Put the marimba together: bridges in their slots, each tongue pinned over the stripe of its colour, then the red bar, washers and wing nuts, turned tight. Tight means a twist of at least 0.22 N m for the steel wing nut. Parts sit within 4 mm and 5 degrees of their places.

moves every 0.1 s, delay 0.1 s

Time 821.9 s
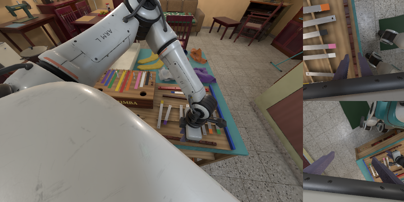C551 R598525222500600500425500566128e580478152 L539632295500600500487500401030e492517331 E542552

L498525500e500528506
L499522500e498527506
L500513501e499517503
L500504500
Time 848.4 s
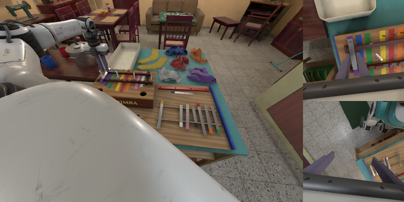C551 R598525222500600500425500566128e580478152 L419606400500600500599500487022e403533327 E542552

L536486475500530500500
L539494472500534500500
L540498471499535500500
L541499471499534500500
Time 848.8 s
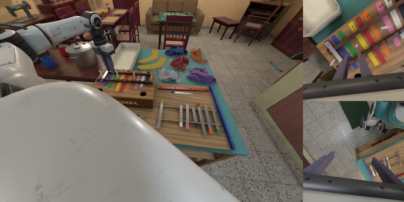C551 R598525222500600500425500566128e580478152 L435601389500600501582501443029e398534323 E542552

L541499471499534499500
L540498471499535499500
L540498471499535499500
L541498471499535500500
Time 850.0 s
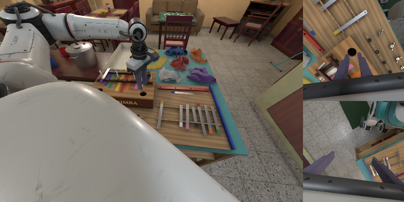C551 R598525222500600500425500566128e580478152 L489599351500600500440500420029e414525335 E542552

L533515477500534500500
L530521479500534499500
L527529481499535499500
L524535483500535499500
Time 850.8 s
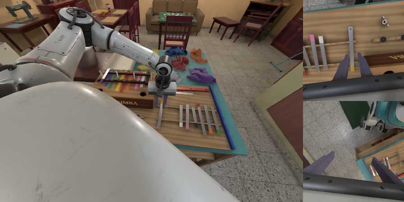C551 R598525222500600500425500566128e580477152 L512624335500600500400500510029e442527344 E542552

L504512498500506499500
hold
L500500500
hold
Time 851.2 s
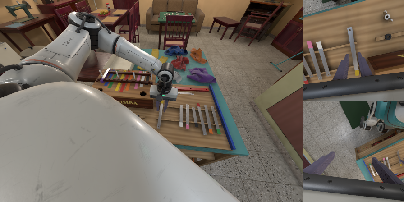C551 R598524222500600500425500566128e580478152 L514629334500600500402500518029e446530344 E542552

L500502500
L499512500
L499522500
L499526500500499500500
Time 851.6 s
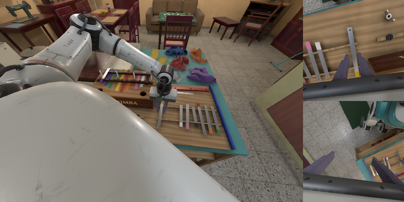C551 R598525222500600500425500566128e580478152 L514633334500600500402500518029e447531345 E542552

L500523500
L500514500
L500504500
hold
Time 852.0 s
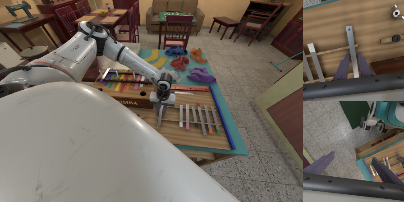C551 R598525222500600500425500566128e580478152 L513641334500600500401500517029e449536345 E542552

L500499500500500500471
hold
hold
hold
hold
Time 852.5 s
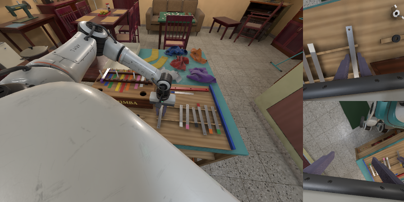C551 R598525222500600500425500566128e580478152 L513640334500600500401500517017e449536345 E542552

hold
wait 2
L500489500
L500477500
L500463500500496500500e491480499
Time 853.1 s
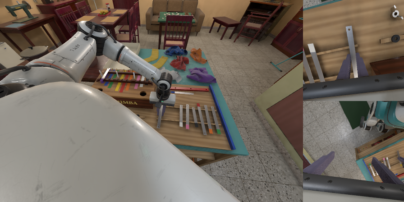C551 R598525222500600500425500566128e580478152 L513639333500600500401500517017e448535345 E542552

L499453500500491500500
L500448500500484500500
L499449500500477501500
L498454502499471501500
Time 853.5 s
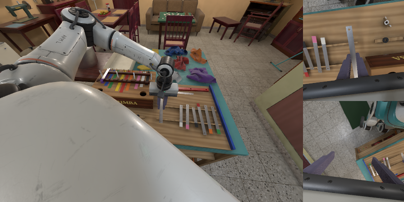C551 R598525222500600500425500566128e580478152 L513619334501600500400501503017e443526344 E542552

L496462504499467500500
L490471508500466500500e485487495
L485478513500466500500
L480485517500465500500
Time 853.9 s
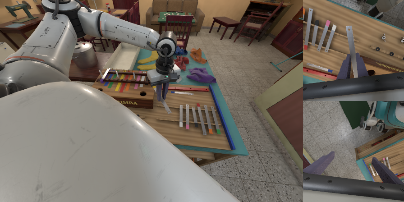C551 R598525222500600500425500566128e580478152 L511602336501600500410501456017e437520342 E542552

L475490521500465501500
L472495523500465501500
L470498525500465500500
L468499526500466500500e473506490
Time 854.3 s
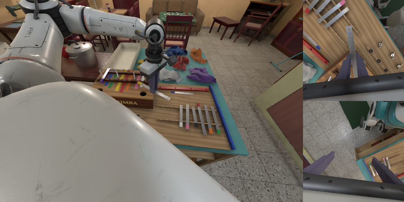C551 R598525222500600500425500566128e580478152 L500597344500600500446500416017e426521339 E542552

L468499527500466501500
L469498527500465501500
L468499526500465500500
L468499526501466500500
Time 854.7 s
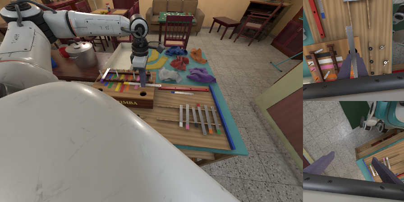C551 R598525222500600500425500566128e580478152 L486596356500600499496499400017e414524335 E542552

L468499526501466501500
L469499527500466501500
L469499526500465501500
L469499526500465500500
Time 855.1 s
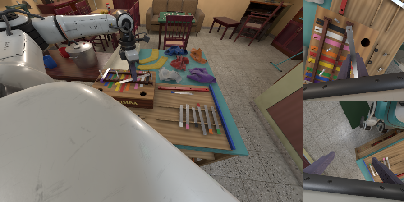C551 R598525222500600500425500566128e580478152 L472596367501600499548499412017e407528330 E542552

L468499526500466500500
L468500527500466501500
L469503527501466501500
L470512525501467501500
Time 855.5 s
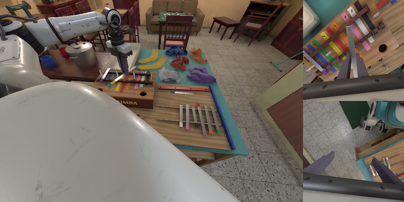C551 R598525222500600500425500566128e580478152 L458596379501600499586499449017e403531328 E542552

L473521522500470501500
L482525515500481500500
L493522507501492500500e502499499
L498513502
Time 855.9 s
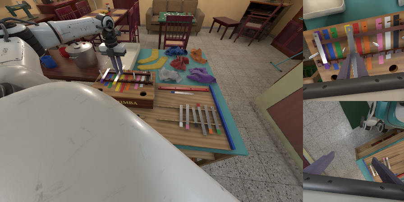C551 R598525222500600500425500566128e580478151 L447604388501600499599499489017e403532328 E542552

L501503500501500500500
hold
L500500500
hold
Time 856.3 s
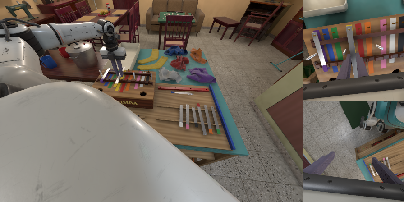C551 R598525222500600500425500566128e580478152 L446607389500600500600500491017e403532328 E542552

L500501499
L500503499
L500506499
L500507500
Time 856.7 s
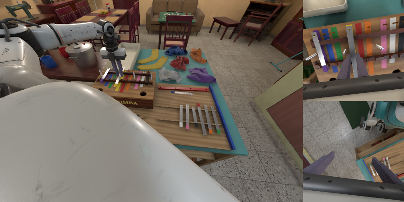C551 R598525222500600500425500566128e580478152 L446608389500600500600500491017e403532328 E542552

L500508500
L500508500
L500505500
hold
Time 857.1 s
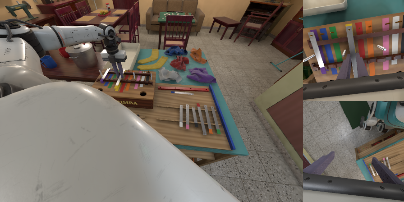C551 R598525222500600500425500566128e580478152 L446612388500600500600500491017e403532328 E542552

L500500500
hold
L500500500500500500510
L500500500500500500505
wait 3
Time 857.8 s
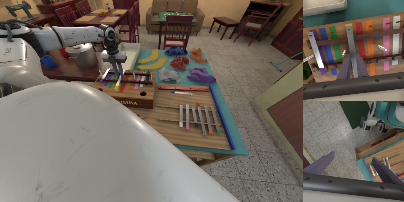C551 R598525222500600500425500566128e580478152 L446612388500600500600500491023e403532328 E542552

hold
hold
hold
L502489499500501500500
L506480497500504500507
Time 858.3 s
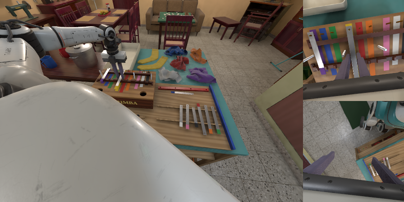C551 R598525222500600500425500566128e580478152 L446612388500600500600500491022e403532328 E542552

L521483489500515500500
L538491481500526500500
L547496477500531500500
L548497476499533500500
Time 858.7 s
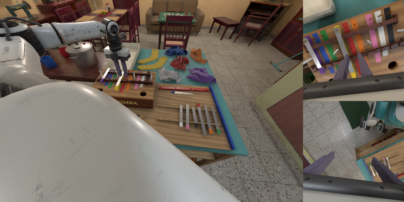C551 R598525222500600500425500566128e580478152 L455605384500600500595500469029e404531329 E542552

L548498476499533500500e522487513
L548500476500533500500
L547501476500532500500
L547504476499532499500
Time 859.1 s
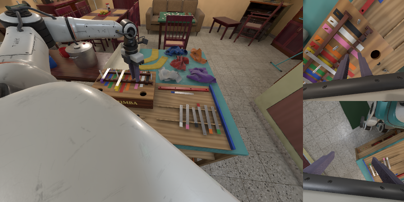C551 R598525222500600500425500566128e580478152 L477604374500600500568500427029e414526334 E542552

L547506477499533499500
L547508477500533499500
L547510477500532499500e539495511
L547511477500532499500e541495509
